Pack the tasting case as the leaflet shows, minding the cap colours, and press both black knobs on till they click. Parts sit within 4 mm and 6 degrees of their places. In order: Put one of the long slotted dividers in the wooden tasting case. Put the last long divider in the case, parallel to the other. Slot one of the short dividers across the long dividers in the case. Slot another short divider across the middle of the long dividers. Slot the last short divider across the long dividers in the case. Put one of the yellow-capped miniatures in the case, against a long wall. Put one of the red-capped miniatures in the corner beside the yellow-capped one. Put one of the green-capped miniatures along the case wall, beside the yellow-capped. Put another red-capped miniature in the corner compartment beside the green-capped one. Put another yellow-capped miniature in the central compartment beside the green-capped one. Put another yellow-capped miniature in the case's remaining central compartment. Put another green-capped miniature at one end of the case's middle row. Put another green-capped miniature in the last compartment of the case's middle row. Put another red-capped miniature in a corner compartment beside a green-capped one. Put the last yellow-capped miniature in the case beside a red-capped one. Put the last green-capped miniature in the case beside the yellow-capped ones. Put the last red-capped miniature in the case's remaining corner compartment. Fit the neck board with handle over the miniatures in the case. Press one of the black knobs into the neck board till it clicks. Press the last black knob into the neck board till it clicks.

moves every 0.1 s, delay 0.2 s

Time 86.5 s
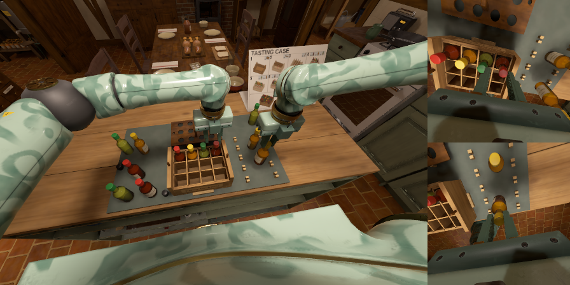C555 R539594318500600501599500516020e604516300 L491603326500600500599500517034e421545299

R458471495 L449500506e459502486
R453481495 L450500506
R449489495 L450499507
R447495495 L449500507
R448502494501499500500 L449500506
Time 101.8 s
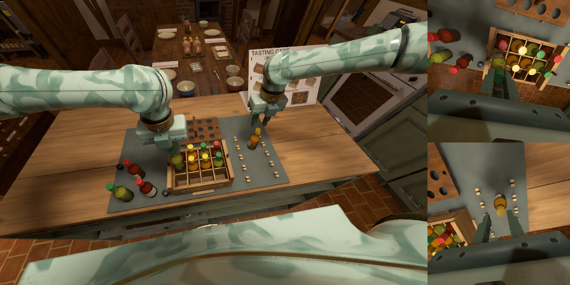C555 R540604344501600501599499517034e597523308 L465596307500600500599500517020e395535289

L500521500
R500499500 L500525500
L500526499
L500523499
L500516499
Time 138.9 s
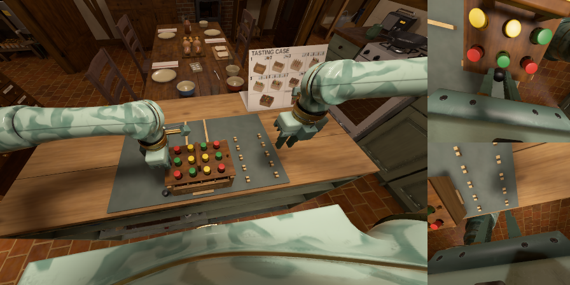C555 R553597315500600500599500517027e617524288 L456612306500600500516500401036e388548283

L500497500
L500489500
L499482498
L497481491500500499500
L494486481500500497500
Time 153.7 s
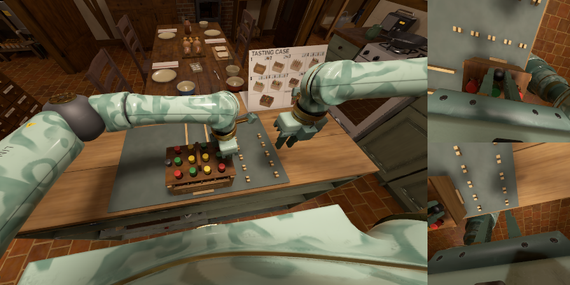C555 R553597315500600500599500517027e618524288 L509611315517598503517501401021e429552299

hold
L501499500
L500498500
hold
hold
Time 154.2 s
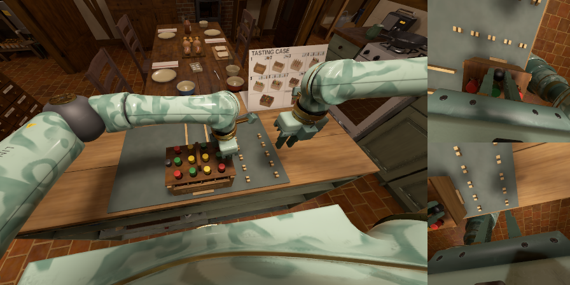C555 R553596315500600500599500517027e618524288 L509611315517598503517501401021e429552299

hold
L500500500
hold
hold
hold
L500500500500500500500
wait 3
L500500500500500500515
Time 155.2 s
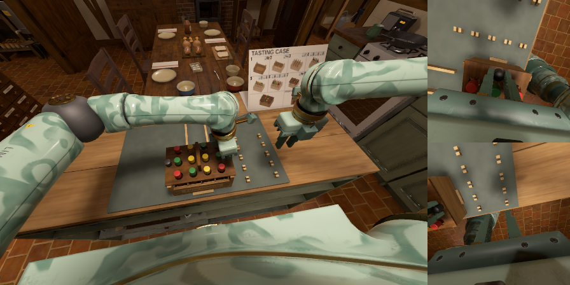C555 R553596315500600500599500517027e618524289 L509611315518598504517501401021e429552299

hold
hold
hold
L500497499
L500488499499500501500
L499477500
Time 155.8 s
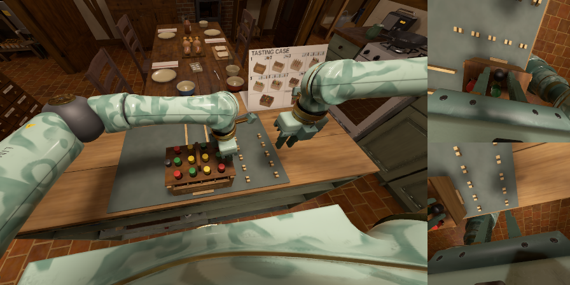C555 R553596315500600500599500517027e617524288 L509611315518598504517501401036e429552299

L494464500
L486456499
L477456499
L468460499500500500524
L460467499
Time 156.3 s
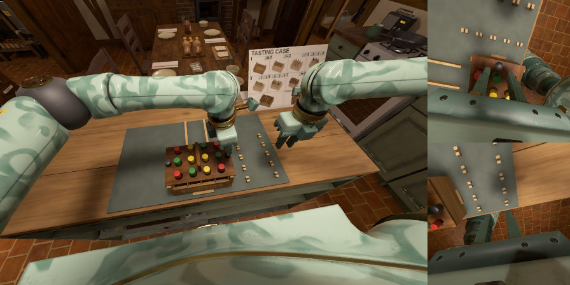C555 R553597315500600500599500517027e617524288 L503592315517598504517501401036e423538300

L454475498
L451483498
L448489498
L447494498e456504477
L447498498
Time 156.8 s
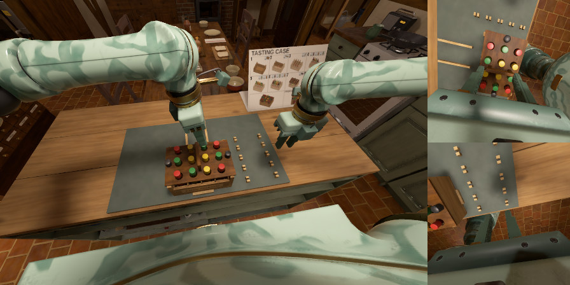C555 R553597315500600500599500517027e618524288 L482580314518598504517501401060e400531292

L447501498
L448503497
L451503497
L458503498
L470504499
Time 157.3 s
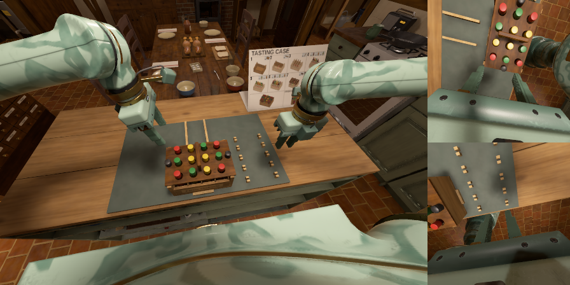C555 R553597315500600500599500517027e618524288 L454580312518598504517501401060e379534276

L482504499
hold
L498501499
hold
hold
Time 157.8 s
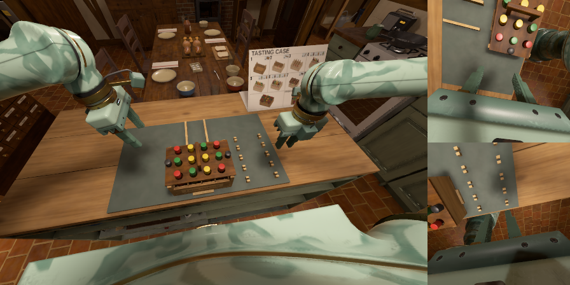C555 R553597315500600500599500517027e617524288 L443581312517598504517501401060e374536270

hold
hold
hold
hold
hold
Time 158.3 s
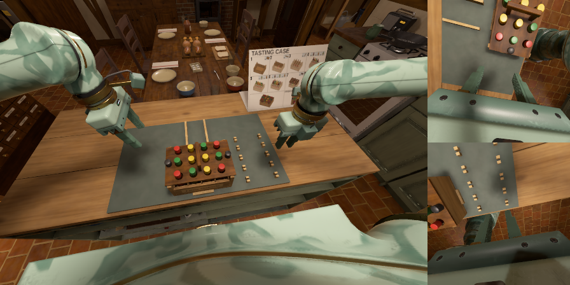C555 R553597315500600500599500517027e617524288 L443581312517598504517501401060e374536270

hold
hold
hold
hold
hold
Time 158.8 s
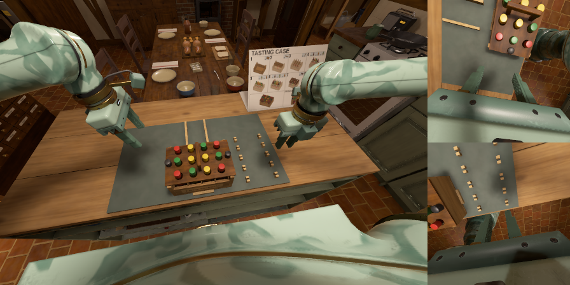C555 R553597315500600500599500517027e617524288 L443581312517598504517501401060e374536270

done
